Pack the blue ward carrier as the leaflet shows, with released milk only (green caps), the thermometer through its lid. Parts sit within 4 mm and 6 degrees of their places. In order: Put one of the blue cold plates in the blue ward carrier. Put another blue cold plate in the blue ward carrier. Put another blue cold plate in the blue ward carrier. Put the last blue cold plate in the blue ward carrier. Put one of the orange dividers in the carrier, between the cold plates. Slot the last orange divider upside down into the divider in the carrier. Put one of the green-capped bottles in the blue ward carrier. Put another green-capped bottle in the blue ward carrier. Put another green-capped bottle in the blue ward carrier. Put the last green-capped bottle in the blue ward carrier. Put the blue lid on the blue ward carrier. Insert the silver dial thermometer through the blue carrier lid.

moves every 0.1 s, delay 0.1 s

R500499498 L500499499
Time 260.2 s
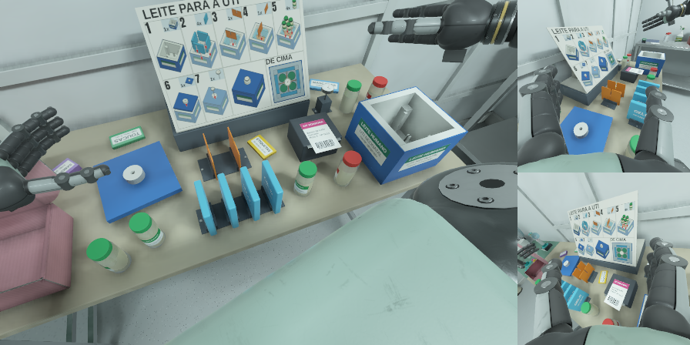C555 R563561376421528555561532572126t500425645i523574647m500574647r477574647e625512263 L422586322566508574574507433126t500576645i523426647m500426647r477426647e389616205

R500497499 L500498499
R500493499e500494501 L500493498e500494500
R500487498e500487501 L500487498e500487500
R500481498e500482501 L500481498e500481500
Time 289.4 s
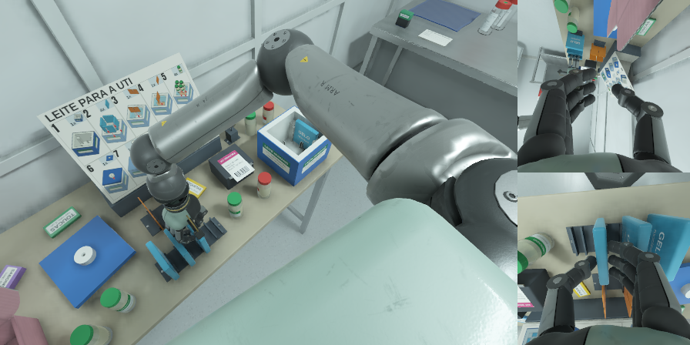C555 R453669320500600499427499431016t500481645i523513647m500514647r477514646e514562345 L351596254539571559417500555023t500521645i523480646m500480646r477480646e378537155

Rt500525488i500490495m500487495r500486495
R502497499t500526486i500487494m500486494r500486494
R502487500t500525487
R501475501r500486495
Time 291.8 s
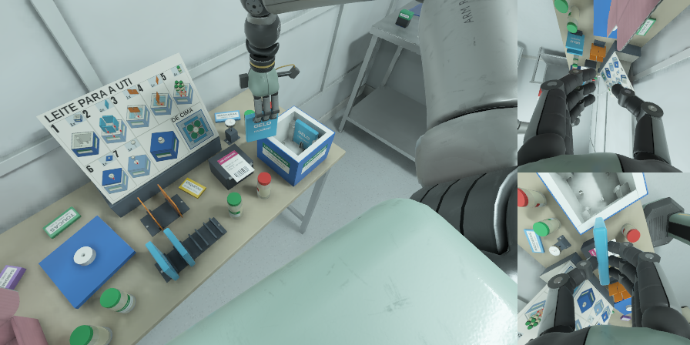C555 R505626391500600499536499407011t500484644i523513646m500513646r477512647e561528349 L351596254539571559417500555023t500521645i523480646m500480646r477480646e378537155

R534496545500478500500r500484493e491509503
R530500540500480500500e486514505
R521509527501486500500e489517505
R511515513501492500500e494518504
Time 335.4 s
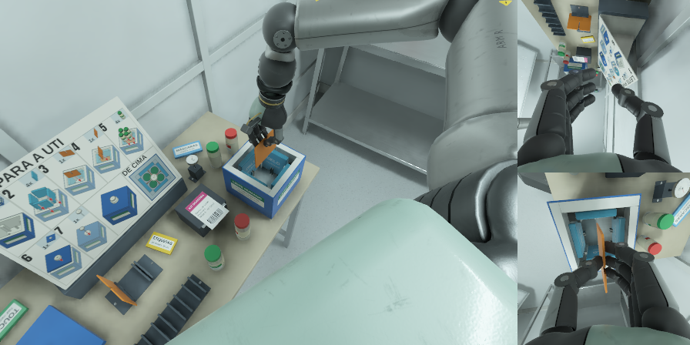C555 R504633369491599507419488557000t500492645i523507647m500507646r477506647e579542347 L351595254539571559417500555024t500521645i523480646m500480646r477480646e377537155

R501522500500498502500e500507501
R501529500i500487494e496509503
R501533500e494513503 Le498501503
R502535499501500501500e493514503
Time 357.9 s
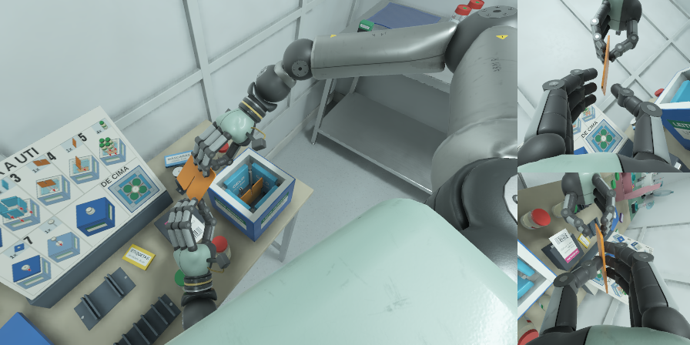C555 R471617335436554445449417477000t500491644i523506646m500506647r477507646e586553344 L465633312493457590556573539022t500521645i523481647m500481646r477481647e424634195

R516505508514494488500 L489512482501506517500i500499500
R520508512518493485500 L480505503501509526500
R522509515520492483500e485473505 L473501515501511531500e436472518
R523509514520491483500 L470499517500511532500e437465519
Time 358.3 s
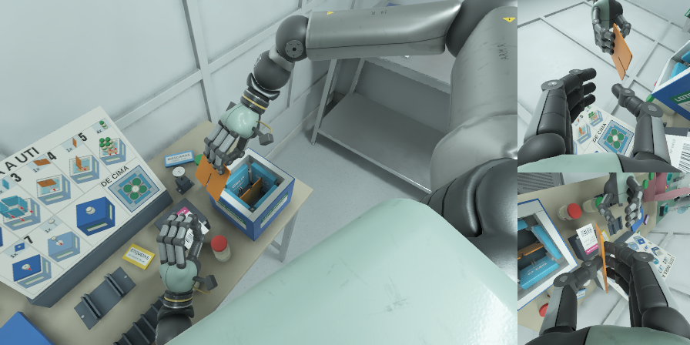C555 R479620340451574454439433457000t500491644i523506646m500506647r477507646e584547345 L459637310513457589538586535023t500521645i523480647m500480647r477480647e411630194

R525508514521491483500 L467498514500510532500e441459515
R526509512521491483500 L466496509500510532500
R526512511520492483500 L462495505500509533500
R524515511519492484500 L456494503501508533500
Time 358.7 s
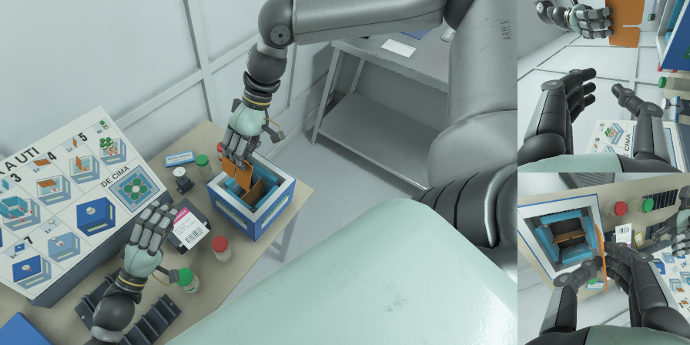C555 R492626347480596478433471432000t500491644i523506646m500506647r477507646e576535347 L444637316547474584493594533023t500521645i523480647m500480647r477480647e381607200

R516519508514494488500 L452492499500508533500
R508520504507497494500 L449490496499507533500
R504513501503499498500 L448487492499506531500
L449485489499505529500
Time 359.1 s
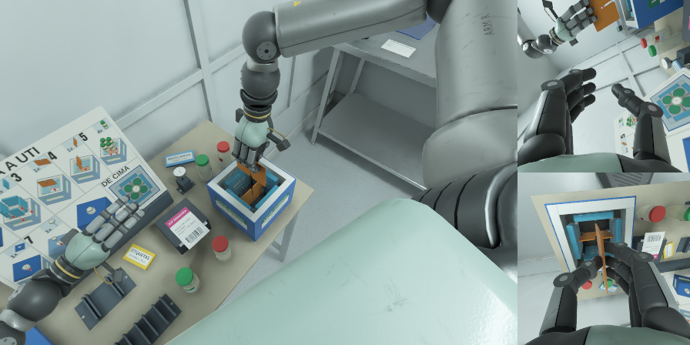C555 R497634350492599491435488425000t500491644i523506646m500506647r477507646e571535348 L422633314562501578453581536024t500521645i523480647m500480647r477480647e368584195

L450483485499504527500
L451481481499504526500
L452480478498503524500
L454479477497502522500
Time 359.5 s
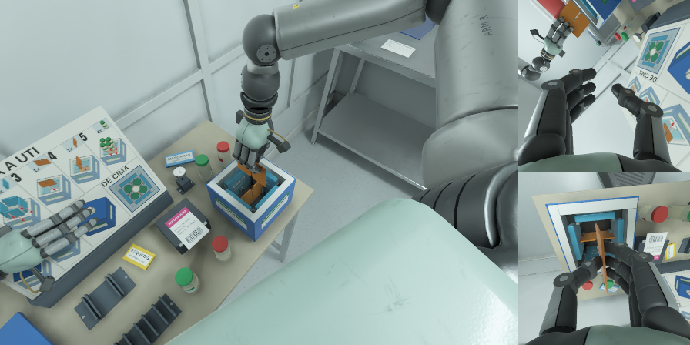C555 R497634350492599491435488425000t500491644i523506646m500506647r477507646e571535349 L402627308561524575430561538024t500521645i523480647m500480647r477480647e364569188

L456478475497502520500
L458477472497502519500
L462476469497501518500
L464475466497501517500
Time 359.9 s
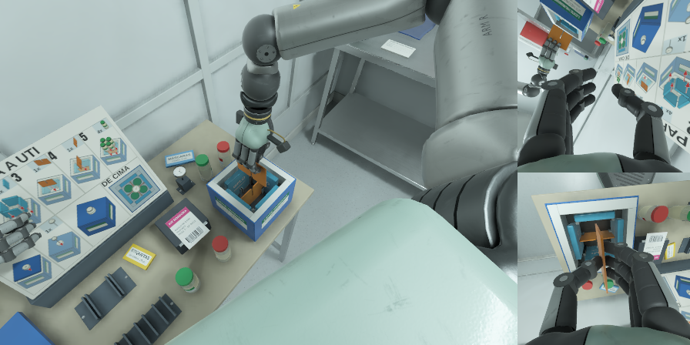C555 R497634350492599491435488425000t500491644i523506646m500506647r477507646e571535349 L382618297553544573416539538024t500521645i523480647m500480647r477480647e366558175

L467475464497501516500
L468475462496500515500
L470475460496499514500
L471475459496500514500e512496479
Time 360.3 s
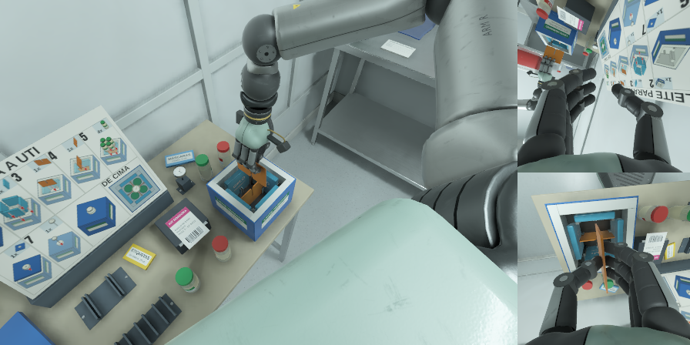C555 R497634350492599491435488425000t500491644i523506646m500506647r477507646e571535349 L367608281541559570409520536024t500521645i523480647m500480647r477480647e371551163

L474475460496500513500
L476476462497499512500
L481481468497499510500
Rm500487494 L487486478498500507500
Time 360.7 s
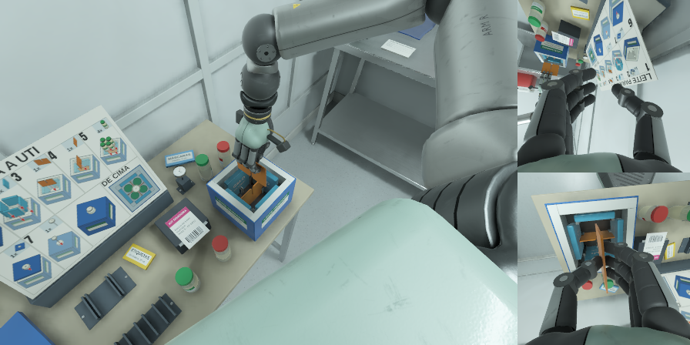C555 R497633351492599491435488425000t500491644i523506646m500506647r477507646e571535349 L355598264528568568406504535024t500521645i523480647m500480647r477480647e378549153

L494493489499500504500
L499498497
L501499500
hold
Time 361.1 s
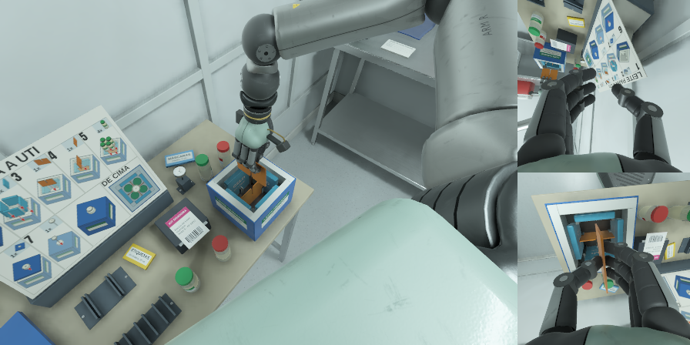C555 R497634351492599491435488425000t500491644i523506646m500506647r477507646e571535349 L352596260524571567406500535024t500521645i523480647m500480647r477480647e380549150

hold
hold
L503498500
hold
R502499500
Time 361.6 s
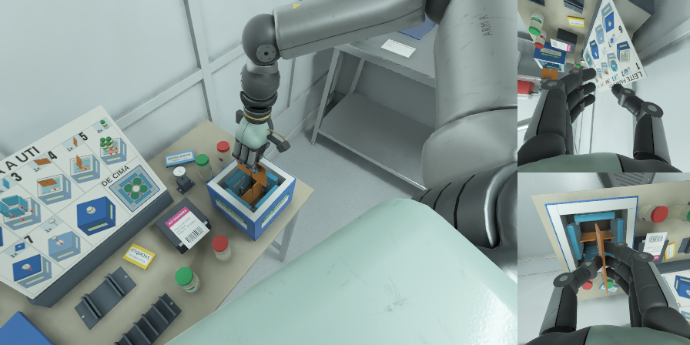C555 R497634351492599491435488425000t500491644i523506646m500506647r477507646e571535349 L352595260524571567406500534024t500521645i523480647m500480647r477480647e380549150

L502499500
hold
hold
R502508500499500501500
R502518501497501502500
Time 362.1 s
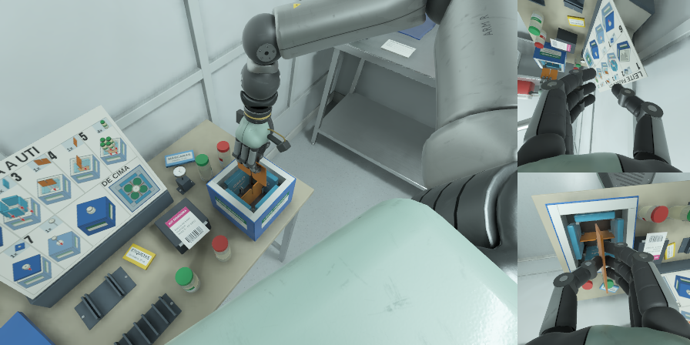C555 R497634351492599491435488425000t500491644i523506646m500506647r477507646e571535349 L352595260524570567406500534024t500521645i523480647m500480647r477480647e380549150

R502527501e496512503
R502531500e494512504
R501533500e492515504 Le498502502
R501534499e491517504
